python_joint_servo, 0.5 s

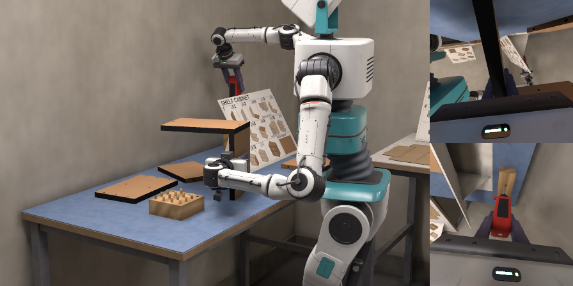R joints 110 40 -123 43 85 -94 101, 552 -584 268, -13 -48 -87, 97 -25 -1, 42. L joints -5 26 -13 102 115 -75 -90, 330 40 124, -2 -100 1, 100 -2 -1, 18. Torso joints 378. Base. Camera -289 1996 605, 34 -92 -21, -94 -34 0
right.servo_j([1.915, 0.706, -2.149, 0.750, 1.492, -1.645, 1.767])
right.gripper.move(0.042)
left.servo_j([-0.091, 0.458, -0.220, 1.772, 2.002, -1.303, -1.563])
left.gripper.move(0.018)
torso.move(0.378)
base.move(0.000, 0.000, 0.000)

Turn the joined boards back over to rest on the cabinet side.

right.servo_j([1.867, 0.718, -2.138, 0.675, 1.474, -1.594, 1.705])
right.gripper.move(0.032)
left.servo_j([-0.089, 0.459, -0.224, 1.778, 1.988, -1.300, -1.571])
left.gripper.move(0.000)
